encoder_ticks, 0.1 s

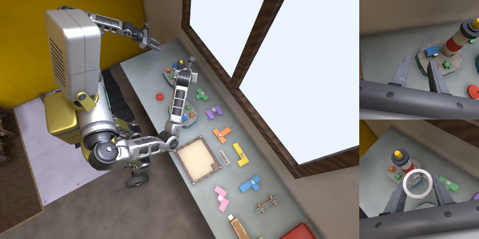R joints 53 -1 -44 88 -137 82 -2, 513 119 263, 34 58 -74, 86 -50 0, 46. L joints 75 99 -98 115 -98 21 0, 433 416 188, 71 -21 -67, -29 -96 0, 33. Torso joints 438. Base. Camera 253 -471 1175, 13 36 -92, 94 -34 0
2656,2031,1552,3046,491,2982,2022,46,2904,3173,935,3352,931,2287,2054,33,438,0,0,2048

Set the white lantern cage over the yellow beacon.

2664,1961,1517,2955,483,2925,1989,38,2904,3174,935,3353,932,2287,2053,33,438,0,0,2048
